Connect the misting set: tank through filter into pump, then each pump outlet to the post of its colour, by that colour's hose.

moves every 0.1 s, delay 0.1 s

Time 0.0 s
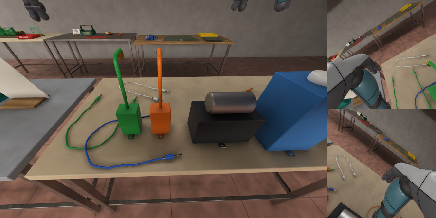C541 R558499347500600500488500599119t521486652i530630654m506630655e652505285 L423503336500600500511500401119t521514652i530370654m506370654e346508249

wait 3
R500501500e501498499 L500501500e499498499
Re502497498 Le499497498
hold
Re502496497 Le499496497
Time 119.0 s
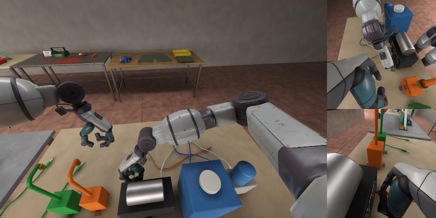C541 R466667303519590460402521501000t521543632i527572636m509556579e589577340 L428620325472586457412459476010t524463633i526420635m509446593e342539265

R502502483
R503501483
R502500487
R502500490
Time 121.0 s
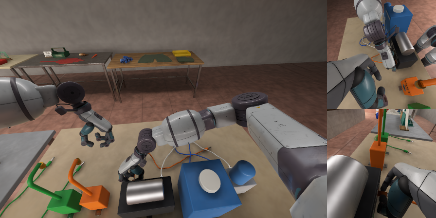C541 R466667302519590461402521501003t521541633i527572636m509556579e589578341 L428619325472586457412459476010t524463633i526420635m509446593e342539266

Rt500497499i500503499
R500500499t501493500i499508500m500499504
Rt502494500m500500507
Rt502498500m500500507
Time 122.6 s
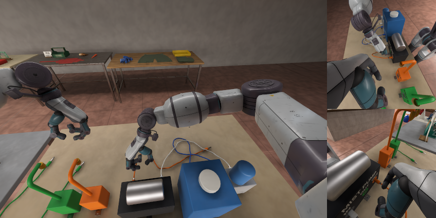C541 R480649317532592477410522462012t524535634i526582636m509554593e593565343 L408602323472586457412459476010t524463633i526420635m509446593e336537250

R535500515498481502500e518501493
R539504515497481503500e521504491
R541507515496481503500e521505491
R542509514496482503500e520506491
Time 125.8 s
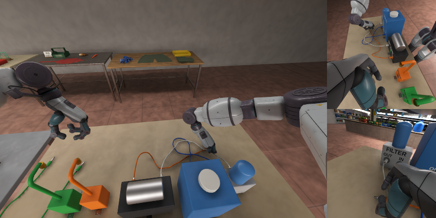C541 R577671356538592510526500403007t524539633i526578635m508554593e624564328 L408602323472586457412459476010t524463633i526420635m509446593e336536251

R506513503t500501500i500499500m501500500
R503513501t500502500i500499500m500500501
R501511500t500504499i500497499m500500498
R500508500t500501501i500498501m500500501
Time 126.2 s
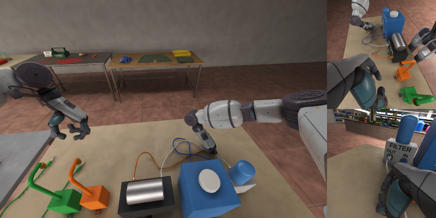C541 R580677357538592510526500403003t524541633i527575634m509554592e624566327 L408602323472586457412459476010t524463633i526420635m509446593e337536250

R499505500t500503501i500497501
Rt500503501i500497501
R500501500t500504500i501496500
Rt500504500i501495500
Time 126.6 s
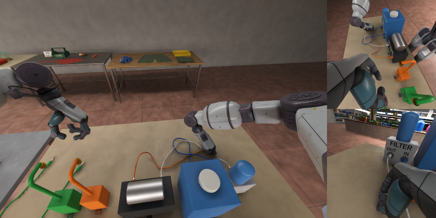C541 R580678357538592511526501403000t524545633i527570635m509554592e624568327 L408602323472586457412459476010t524463633i526420635m509446593e337536251

Rt500499500
Rt500500499i499500500
Rt500505498i500496498m500500499
Rt501509496i501493496m500500496
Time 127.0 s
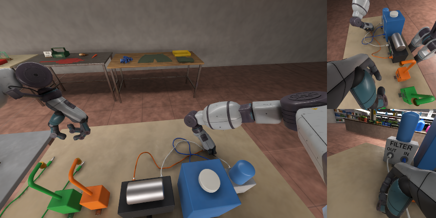C541 R580678357538592511526501403000t524545633i527568635m509554592e624568327 L408602323472586457412459476010t524463633i526420635m509446593e337536251

Rt501511495i502491495
Rt501508497i501493497m500500496
Rt501508496i501493496m500500496
R500501501t501509496i501492496m500500496
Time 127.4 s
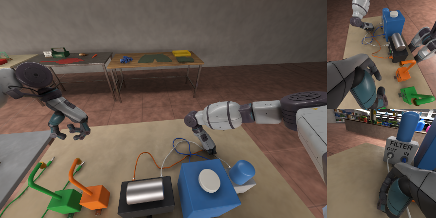C541 R580678357538592511526501403000t524547633i528567635m509555588e624568327 L408602323472586457412459476010t524463633i526420635m509446593e337536251

R503499503i502491495m500500496
R505498507t502510495m500500496
R507497513
R506498517500499500500t501508496i501492496m500500496
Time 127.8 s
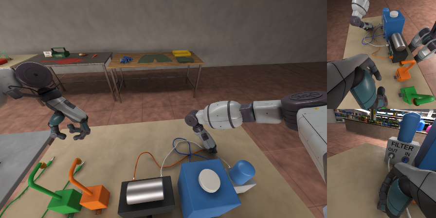C541 R582678359538592511526501403000t524548633i528567635m509555583e624567327 L408602323472586457412459476010t524463633i526420635m509446593e337536251

R505498522500497500500t501505498i501495498e491496507
R503499525500496499500t501504498i501496498m500500497e488497509
R502499526500496499500m500501498e488499509
R502501525500496500500t501505498i501495497e488501508
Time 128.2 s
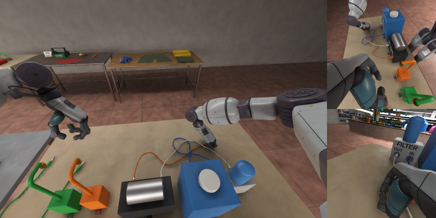C541 R583677369537592512530500405000t524547633i528567636m509555580e621566329 L408602323472586457412459476010t524463633i526420635m509446593e337536250

R503500526501496500500i500495497e489499507
R503499524501497500500
R502503516500498500500t500500499i499500499m500499503
R501504509t500493501i499508500m500500507
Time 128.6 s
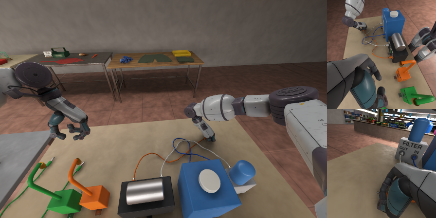C541 R585677379536592513534500406000t524547633i527567636m509556579e616566332 L408602323472586457412459476010t524463633i526420635m509446593e337536250

R500503504501499499500t500488501i498514500m500499512
R500500501t500488501i498513500m500498510
R500496500t500493500m500500507
R500492499m500500503
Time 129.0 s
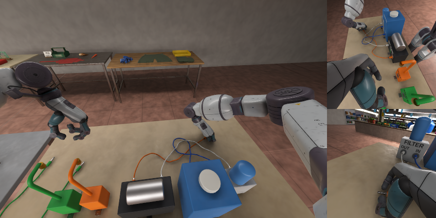C541 R585678381537592514535500406010t524536634i526580635m509554591e614567333 L408602323472586457412459476010t524463633i526420635m509446593e337536250

R500489499
R498488499
R491489496
R484492493
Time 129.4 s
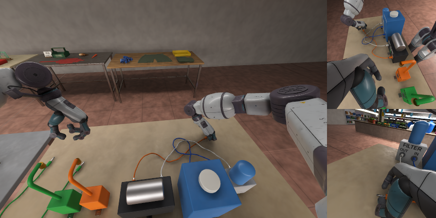C541 R584673380537592515535501406012t524535634i526582635m509554593e616565333 L408602323472586457412459476010t524463633i526420635m509446593e337536250

R479495490
R475497488e492498505
R476498489
R480498491
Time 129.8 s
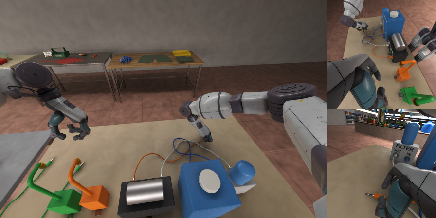C541 R574671376537592515536501407012t524535634i526582635m509554593e614564334 L408602323472586457412459476010t524463633i526420635m509446593e337536250

R490499495
R497500498
hold
hold
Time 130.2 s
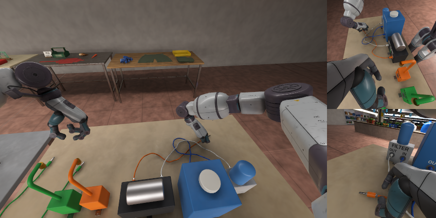C541 R571670374537592515535501406012t524535634i526582635m509554593e612564335 L408602323472586457412459476010t524463633i526420635m509446593e337536250

R507503503500498501500
R514507505499497501500
R518512505499497500500
R517514505500496500500
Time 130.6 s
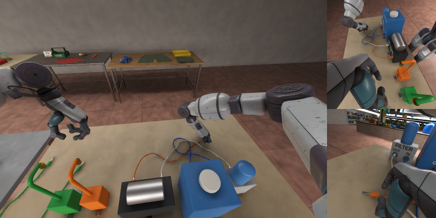C541 R574672375536592515538500407012t524535634i526582635m509554593e613565334 L408602323472586457412459476010t524463633i526420635m509446593e337536250

R511513504
R503510501t500502500i500498500
R499508500t500506500i500495500
R499506500
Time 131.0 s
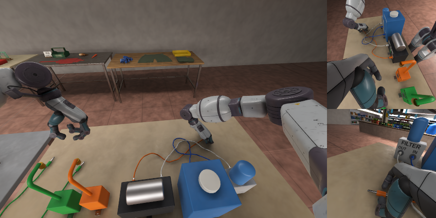C541 R578678376535592516541500409011t524536634i526581635m509554593e614567333 L408602323472586457412459476010t524463633i526420635m509446593e336536250

R500503500t500503500i501495500e498498501
Ri501495500
Ri501495500
Rt500502500i501495500
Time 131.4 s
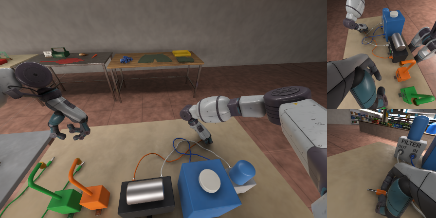C541 R578679377535592516541500409004t524540633i527574635m509554593e613567334 L408602323472586457412459476010t524463633i526420635m509446593e337536250

Rt500500499i500498499
Rt501506497i501494496m500500497
Rt501511495i502490494m500499496
Rt501512495i502489494
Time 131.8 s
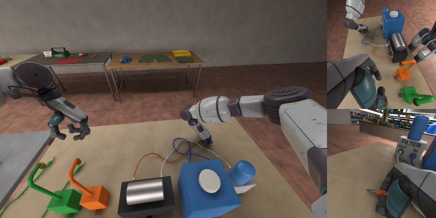C541 R578679376535592516541500409002t525541632i527572634m509554591e613567334 L408602323472586457412459476010t524463633i526420635m509446593e337536250

R500499500t500511496i501490496m500500496
R499493501t500507498i500493498m500500496
R497485504500502500500t501505499i501496499m500500496
R490480512500505500500t501505498m500500496
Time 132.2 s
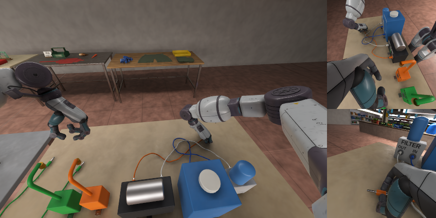C541 R577677377536592516540500409001t524541633i527571635m509554586e613567334 L408602323472586457412459476010t524463633i526420635m509446593e337536250

R481480520499508500500m500500496
R472482529499511500500m500500496
R464485535500514500500e458503518
R457489533500516499500t501506498i501495497m500501497e451506518
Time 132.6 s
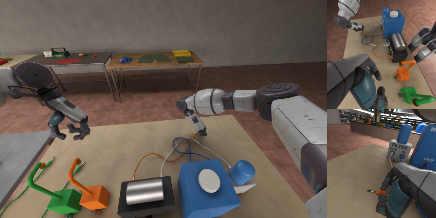C541 R568668386537592510527500404001t524541633i527572635m509554581e606566338 L408602323472586457412459476010t524463633i526420635m509446593e336536251

R453492528500516499500t501507497i501493496e448509516
R449496520501516500500t501509497i501492496m500502498e449513512
R447496516501516500500t501510496i501491496e449512509
R446498509501516500500t502511495i502490495e450512506
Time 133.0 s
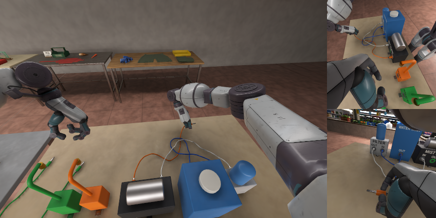C541 R547665397539592500502499400001t524541633i527571635m509555579e584570344 L408602323472586457412459476010t524463633i526420635m509446593e337536250

R445501503501516500500t502512494i502489494e454513503
R445499499501516500500e461510501
R445500493500516500500t502513494i502488494e466509500
R446501488500516500500e474508500
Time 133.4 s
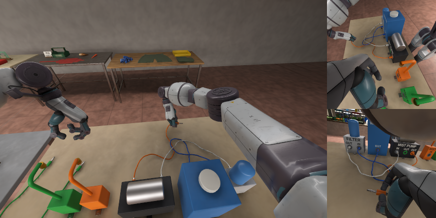C541 R523665398539592491478500402001t524542633i527571635m509556578e563575346 L408602323472586457412459476010t524463633i526420635m509446593e337536250

R447499486501516500500e481506499
R449499482501516501500e488505498
R450499478500516501500e495505498
R451499475500517501500e500505499
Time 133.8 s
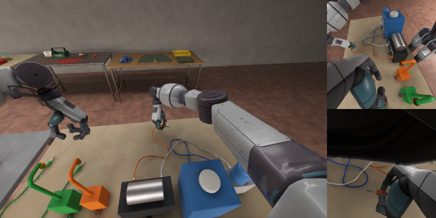C541 R500664390536592482455500411001t524542633i528571635m509556578e553578346 L408602323472586457412459476010t524463633i526420635m509446593e337536250

R451500474500517501500e503506499
R452498475500517501500e504505498
R452499473500517501500e503507498
R452500473500517501500e503506498
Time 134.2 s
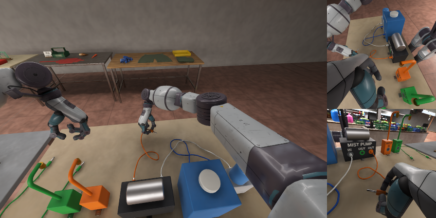C541 R478664379531591474434501425001t524542633i528571635m509556578e552580345 L408602323472586457412459476010t524463633i526420635m509446593e337536250

R452498473500517502500e503505499
R454496472500517502500e506505499
R457494471500517501500e509503500
R462491467500517501500e515501501
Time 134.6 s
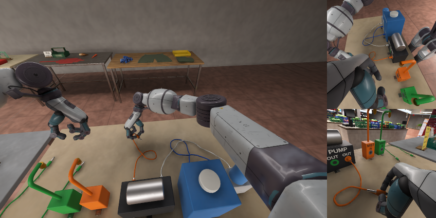C541 R457662367524591467418501443001t524542633i528571635m509556578e552582344 L408602323472586457412459476010t524463633i526420635m509446593e337536250

R467490463500516501500e520500501
R471491458500516502500e521499500
R473496454500516502500
R473499452500515501500
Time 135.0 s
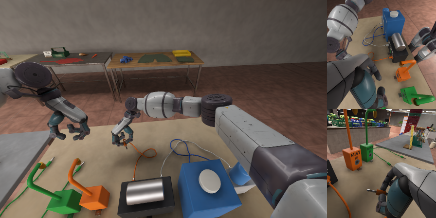C541 R443659350515591462407501464001t524542633i528571635m509556578e557581345 L408602323472586457412459476010t524463633i526420635m509446593e337536250

R473502451500514501500e509499500
R473505451500515501500e504496501
R475509453500515502500e500495501
R480514457500513502500
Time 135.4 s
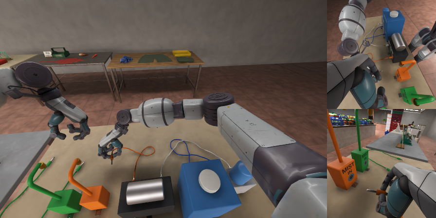C541 R430660329507591460401501486001t524542633i528571635m509556578e560580345 L408602323472586457412459476010t524463633i526420635m509446593e337536250

R487518462500510501500
R494517470500507501500
R498513478
R500507488
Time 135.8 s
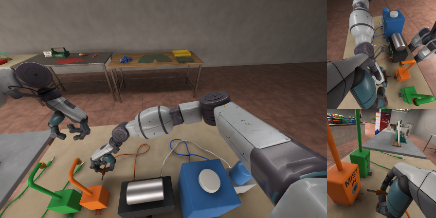C541 R425667315501591459400501499001t524542633i528571635m509556578e557580345 L408602323472586457412459476010t524463633i526420635m509446593e337536251

Rt502510496i501492496
Rt502506498i500495498
R501500500
R501500500500501500500
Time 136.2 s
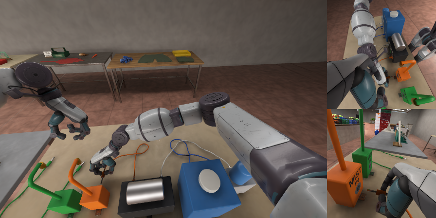C541 R424668313500591459400500499002t525541633i527571635m509556578e557580345 L408602323472586457412459476010t524463633i526420635m509446593e337536250

hold
R500500500
Rt501505498i501495498
Ri501496498
hold
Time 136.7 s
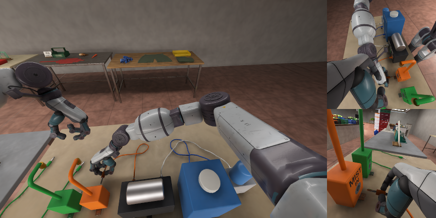C541 R425668313500591459400500500002t525541633i527571635m509556578e557580345 L408602323472586457412459476010t524463633i526420635m509446593e337536250

hold
Rt500504499m500500501
Ri500496499
Rm500499502
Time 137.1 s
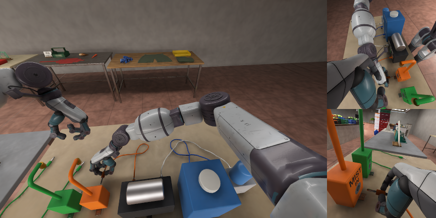C541 R425668313500591460400500500002t525541633i527572636m509556578e557580345 L408602323472586457412459476010t524463633i526420635m509446593e337536250

hold
hold
R500500493501498500500i501496498m500500501e496495502
R500499487502497500500
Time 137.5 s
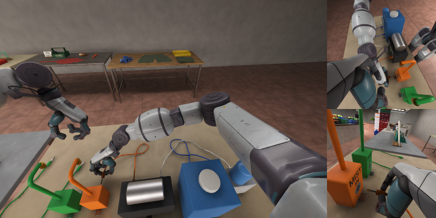C541 R425668313500591460400500500002t525541633i527572636m509555580e557580345 L408602323472586457412459476010t524463633i526420635m509446593e337536250

R500499484502498500500
R501499485501499500500
R501500486500499500500
R501500490
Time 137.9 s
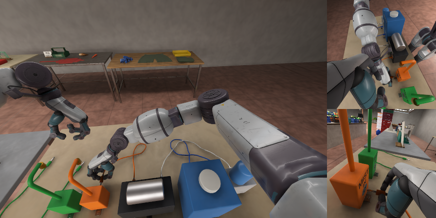C541 R425668307501592462400500497002t525541633i527572636m509555581e555577346 L408602323472586457412459476010t524463633i526420635m509446593e337536250

R501500495
hold
hold
R501500497t501505498i501495497m500500501
